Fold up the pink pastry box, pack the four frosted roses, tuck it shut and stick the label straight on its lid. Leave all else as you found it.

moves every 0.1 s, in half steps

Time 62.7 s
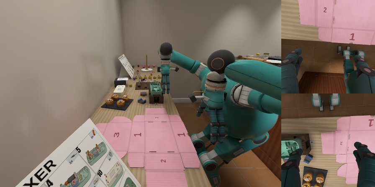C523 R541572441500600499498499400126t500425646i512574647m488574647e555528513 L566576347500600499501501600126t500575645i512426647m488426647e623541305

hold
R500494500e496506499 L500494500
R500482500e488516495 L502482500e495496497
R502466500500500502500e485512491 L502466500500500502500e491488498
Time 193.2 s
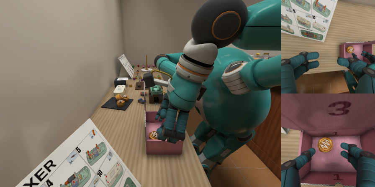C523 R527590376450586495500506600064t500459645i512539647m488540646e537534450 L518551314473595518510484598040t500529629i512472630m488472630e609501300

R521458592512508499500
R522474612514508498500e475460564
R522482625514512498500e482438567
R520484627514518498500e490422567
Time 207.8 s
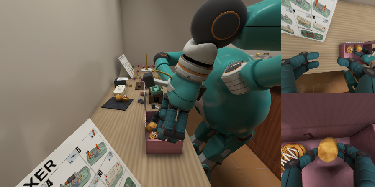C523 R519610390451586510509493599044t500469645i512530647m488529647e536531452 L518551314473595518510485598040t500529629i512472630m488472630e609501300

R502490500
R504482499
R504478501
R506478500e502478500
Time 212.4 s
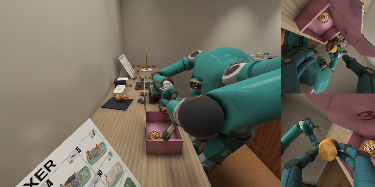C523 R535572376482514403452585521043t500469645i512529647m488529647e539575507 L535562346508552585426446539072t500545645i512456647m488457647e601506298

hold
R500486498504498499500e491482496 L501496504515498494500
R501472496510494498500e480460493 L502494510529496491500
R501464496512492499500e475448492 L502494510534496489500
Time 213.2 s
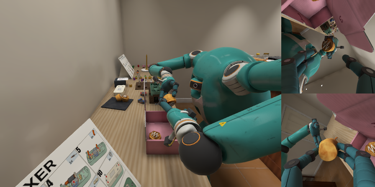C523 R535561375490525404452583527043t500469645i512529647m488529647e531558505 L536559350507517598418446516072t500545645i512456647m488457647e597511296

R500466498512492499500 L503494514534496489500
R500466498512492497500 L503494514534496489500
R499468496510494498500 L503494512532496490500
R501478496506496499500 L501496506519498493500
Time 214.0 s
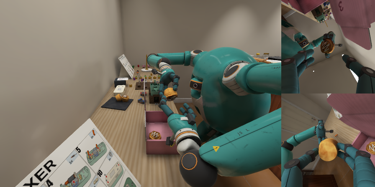C523 R535553374496534406451581532043t500469645i512529647m488529647e528538503 L536556353503488599412452497072t500545645i512456647m488457647e593516295

L507516521521486495500
L506518525525484492500
L505514526523484494500
L505510528519488495500
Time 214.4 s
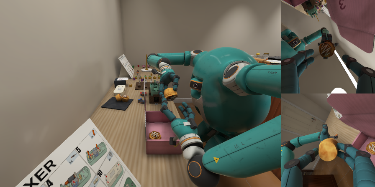C523 R535553374496534406451581532043t500469645i512529647m488529647e528538503 L537559358491470595412458478072t500545645i512456647m488457647e592519294

L502504531514492497500
L498496533507494496500
L497492536
L497488536502500500500
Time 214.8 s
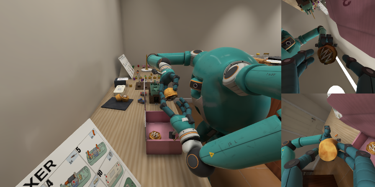C523 R535553374496534406451581532043t500469645i512529647m488529647e528538503 L537558366487466593412462473072t500545645i512456647m488457647e591521294

L496488534
L497492521
hold
L500498500
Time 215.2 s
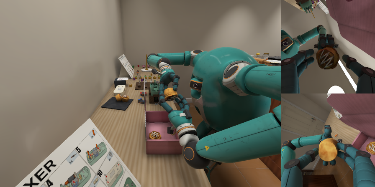C523 R535553374496534406451581532043t500469645i512529647m488529647e528538503 L537556370487465593412462473072t500545645i512456647m488457647e590521294

hold
L500498502
L500496508
L500492515
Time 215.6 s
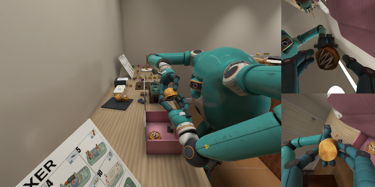C523 R535553374496534406451581532043t500469645i512529647m488529647e528538503 L537556371487465593412462473072t500545645i512456647m488457647e590521294

L499494511
L499498504
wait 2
Lt500491500i500507500m500507500
hold
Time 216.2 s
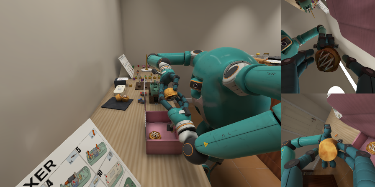C523 R535553374496534406451581532043t500469645i512529647m488529647e528538503 L536555372487465593412462473069t500544645i512457647m488457647e590521294

Lt500491500i500507500m500507500
Lt500493500i500506500m500506500
Lt500493500i500506500m500506500
Lt500494500i500506500m500506500
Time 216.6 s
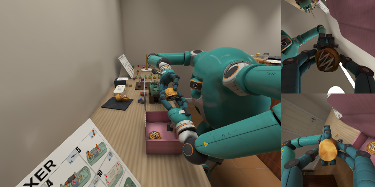C523 R535553374496534406451581532043t500469645i512529647m488529647e528538503 L536555372487465593412462473050t500533645i512465647m488466647e590521294

Li500506500m500506500
Li500506500m500505500
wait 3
Rt500496500i500504500m500505500
Rt500487500i500514500m500514500
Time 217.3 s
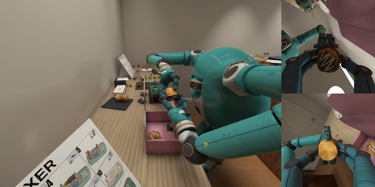C523 R535553374496534406451581532044t500469645i512530647m488530647e528538503 L536555372487465593412462473044t500531646i512470647m488470647e590521294

Rt500485500i500515499m500516499
Rt500491500i500509499m500509499
Rt500498500i500502500m500502500
Ri500499500
hold
Rt500501500i500499500m500499500
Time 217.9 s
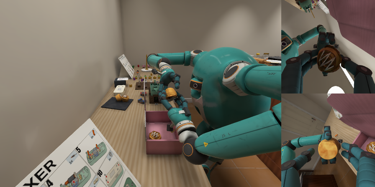C523 R535553374496534406451581532068t500457646i512542647m488542647e528538503 L536555372487465593412462473043t500531646i512471647m488471647e590521294

R499500504
R500494516
R502488531502500500500e506474531
R504480540506500500500
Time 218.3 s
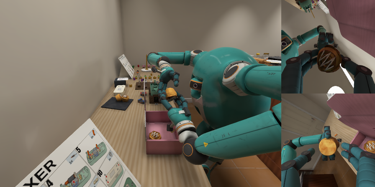C523 R535551379496535406451581533067t500457646i512541647m488541647e529536507 L536555372487465593412462473043t500531646i512471647m488471647e590521294

R503474545512500499500
R504470547518500499500
R501468545520500499500
R501480527514498498500
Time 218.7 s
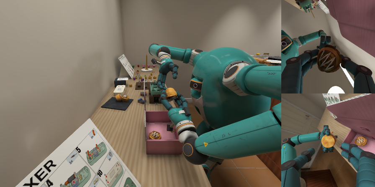C523 R536545389496546411452577542067t500457646i512541647m488541647e532520514 L537555372487465593412462473043t500531646i512471647m488471647e590521294

R500492508
hold
hold
R502504514509508502500 L501500496484506508500
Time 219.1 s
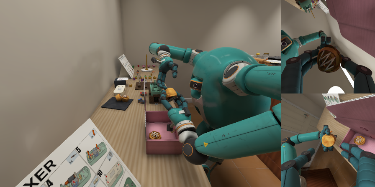C523 R536545389496548412452576544067t500457646i512541647m488541647e533518515 L537555372488466593412461474043t500530646i512471647m488471647e590521294

R503506528519516503500e512460507 L500502494466514519500
R502506532522518505500e516450504 L500502494460518523500
R502508532522518505500 L502502493460518521500
R500510533524518504500 L502504493460518521500
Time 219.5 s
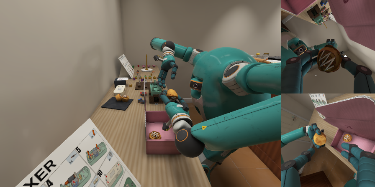C523 R536547396483561422457566561067t500457646i512541647m488541647e536510516 L537557370504495600418443500043t500530646i512471647m488471647e593516295

R502506532523518502500 L500502494460518521500
R504508532523516502500 L503502495460518521500
R502508531524516504500 L503502497460518521500
R502508531523518502500 L503504497462518520500
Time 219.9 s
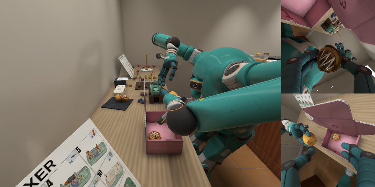C523 R536548404472572437464553577067t500457646i512541647m488541647e539502515 L538558369516526595430435530043t500530646i512471647m488471647e594512296

R504510530521518503500 L501508498462518520500
R501512529521516503500 L502510500460518521500
R501512529521514503500 L502510501460518521500
R501512529519514503500 L500514502460518521500
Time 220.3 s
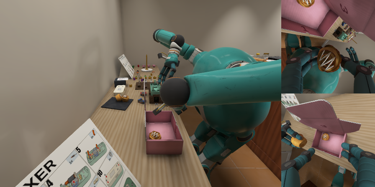C523 R536551411464580453473540588067t500457646i512541647m488541647e541496511 L538561368522556580446439557043t500530646i512471647m488471647e594511296

R501514527519514503500e510472481 L500516502462518520500
R500514525519514503500 L501518504462518520500
R500514525517514504500 L501520504460518521500
R501516527517514502500 L499520504460518523500
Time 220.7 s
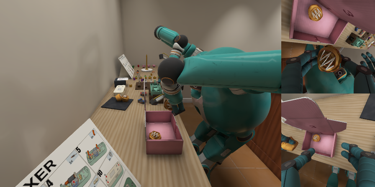C523 R536554417458585468482527595067t500457646i512541647m488541647e542491507 L538566368521579557464452580043t500530646i512471647m488471647e590513296

R501516527519514501500 L500520506460518523500
R500516525519514503500 L501520506460518521500
R500516525519514503500 L501520504460518521500
R501516527517514502500 L501520504460518521500e454516508
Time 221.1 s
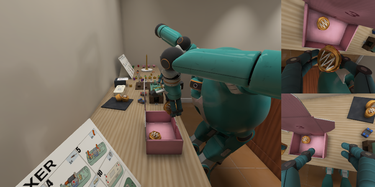C523 R536558423454587485492513599067t500457646i512541647m488541647e543488502 L538571369513595528483474595043t500530646i512471647m488471647e582517297

R501516527517514502500 L501524504460518521500
R501522529519514503500 L501532506460518521500
R501528527519514503500 L501542506462516520500
R500528523513512503500 L501540506471512516500
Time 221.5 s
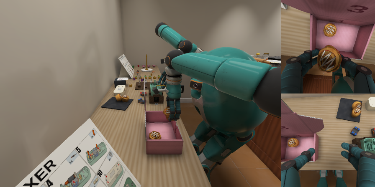C523 R536563429451587501502500600067t500457646i512541647m488541647e543487496 L538578369499600499498501600043t500530646i512471647m488471647e570522300

R499524519509508502500e500498484 L501534506482508509500
R500522516508506500500 L501530504485506508500
R501520512506504500500 L501530504484508508500e461540518
R501522512506506500500 L501532506485510506500e452600523
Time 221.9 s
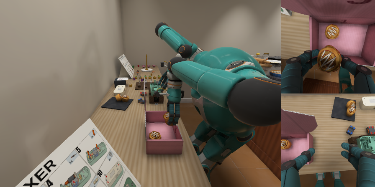C523 R536568432451587508507495600067t500457646i512541647m488541647e542487493 L538585370492599487503513599043t500530646i512471647m488471647e561528304

R501518510506504500500 L500524502491504504500e466614519
R500508506 L501512498e488566509
R500500502
hold
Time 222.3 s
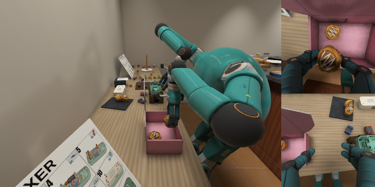C523 R536569434451586511508492599067t500457646i512541647m488541647e542488491 L538587370491598485504515599043t500530646i512471647m488471647e557544306

hold
hold
L501530506e493576520
L501558512498500500500e492612527
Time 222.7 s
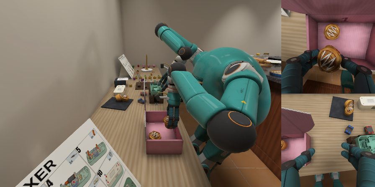C523 R536570434451586511508492599067t500457646i512541647m488541647e542488491 L538591371491599485504515599043t500530646i512471647m488471647e556549308

L503570512e503582518
L500566506e510526499
L498560499e514498488
L496552493e514486484
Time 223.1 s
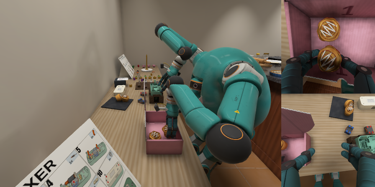C523 R536570434451586511508492599067t500457646i512541647m488541647e542488491 L538605372491598484504516599043t500530646i512471647m488471647e557559309

L497536495e512490489
hold
hold
hold
hold
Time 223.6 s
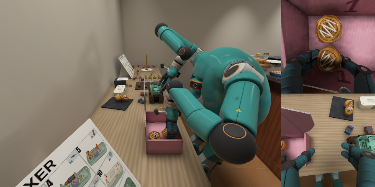C523 R536570434451586511508492599067t500457646i512541647m488541647e542488491 L538608371491598485504516599043t500530646i512471647m488471647e559558307

hold
L500500500
L500504500e500494498
L500508500e498488499
L500510500e498488499
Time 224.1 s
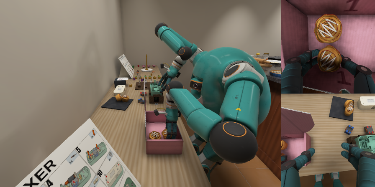C523 R536570434451586511508492599067t500457646i512541647m488541647e542488491 L538609371491598485504516599043t500530646i512471647m488471647e559557307

L500510500e500492498
L498510500
L500508500
hold
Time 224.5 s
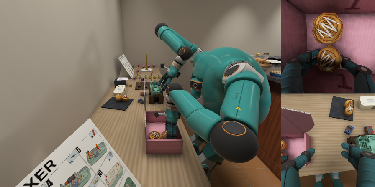C523 R536570434451586511508492599067t500457646i512541647m488541647e542488491 L538611371491598485504516599043t500530646i512471647m488471647e559556307

L500500500
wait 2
L500500500t500507500i500493500m500493500
Lt500511500i500489499m500489499
Lt500511500i500488499m500489500
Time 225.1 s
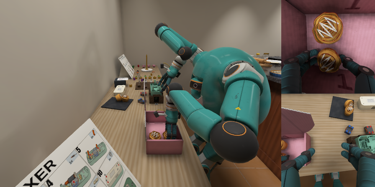C523 R536570434451586511508492599067t500457646i512541647m488541647e542488491 L537611371491598485504516599057t500538646i512464647m488464647e559556307

Lt500505500i500495500m500495500
Lt500500499m500499500
Lt500498500i500502500m500501500
hold
L500496500i500501500m500501500
L500492500
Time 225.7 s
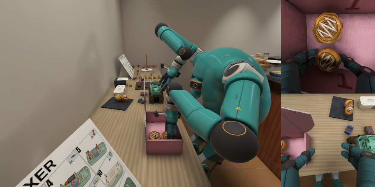C523 R536570434451586511508492599067t500457646i512541647m488541647e542488491 L537611371491598485504516599061t500539646i512462647m488461647e559556307

hold
hold
hold
Rt500498500i500502500m500502500 L503474505t500503500i500497500m500498500e490482502
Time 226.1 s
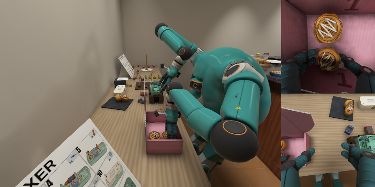C523 R536570434451586511508492599067t500457646i512541647m488541647e542488491 L538610371491598485504516599061t500539646i512462647m488461647e559556307

R499500502 L506448509e483476506
R490502511 L504440509e486522516
R480502518 L504442507e488552524
R466504527 L502438501501498498500m500499500e487512516
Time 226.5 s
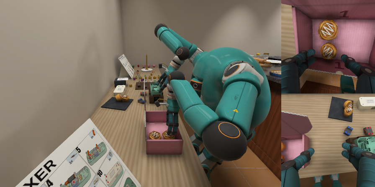C523 R533570436451586511508492599070t500456646i512543647m488543647e542489494 L539597373490598485504515599065t500542646i512459647m488460647e556558310

R447506542 L501428498e484458502
R431510555 L500426485504500501500
R424514557 L499430463509502502500e547418451
R431514546 L495446450511502503500e577416439
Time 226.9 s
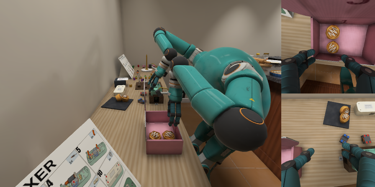C523 R518572448451586511508492599070t500456646i512543647m488543647e541493509 L538581368490599489504511599066t500542646i512459647m488459647e558546305

R456510528 L495468456511502501500
R475508515 L496486468508502500500
R480508511 L495490474506500500500
R478506512 L495490474504500501500
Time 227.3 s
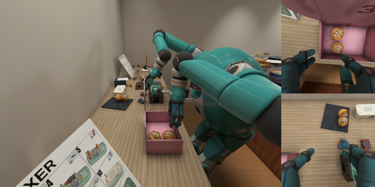C523 R511574451451586511508492599070t500456646i512543647m488543647e541496514 L537578361489599495504505600066t500542646i512459647m488459647e572536297

R480504511 L495490474505500503500
R482506509 L497490474505500503500
R480506509 L497488472506500500500e561442489
R477508514 L495488474506502500500e556446494
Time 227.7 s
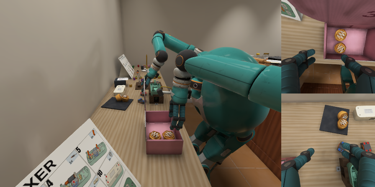C523 R507575454451586511508492599070t500456646i512543647m488543647e541498517 L536576355488599500504501600066t500542646i512459647m488459647e584526294

R472510521 L495486470507504502500
R468514527 L494484462509502502500
R465516525e504512522 L494484452511500501500
R464516528e505510521 L494484452509502502500e525562492
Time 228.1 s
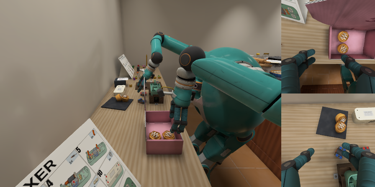C523 R500579459451586511508492599070t500456646i512543647m488543647e542501521 L535572346487599507506494600066t500542646i512459647m488459647e590538292

R454526547e508518533 L494478444511502501500e533536494
R443538566e511528545 L490472430515502502500e544526493
R436546580e511534551 L489472424517502504500e547518492
R436546582e512532548 L489472426516502504500e542504493
